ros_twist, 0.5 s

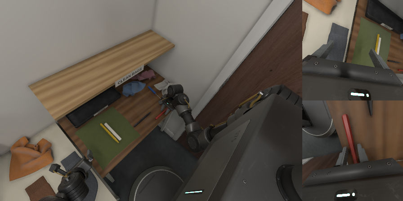R 415 -338 15, 0 17 -98, 100 -3 0, 30. L 493 232 119, 58 -21 -79, 0 -97 26, 110. Camera 224 172 868, 30 -49 -82, -73 -67 13

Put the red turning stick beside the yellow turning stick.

right_twist: {linear: {x: 0.004, y: 0.002, z: 0.015}, angular: {x: 0.01, y: 0.01, z: -0.03}}
right_gripper: {position: 0.000}
left_twist: {linear: {x: 0.000, y: 0.000, z: 0.000}, angular: {x: 0.00, y: 0.00, z: 0.00}}
left_gripper: {position: 0.110}
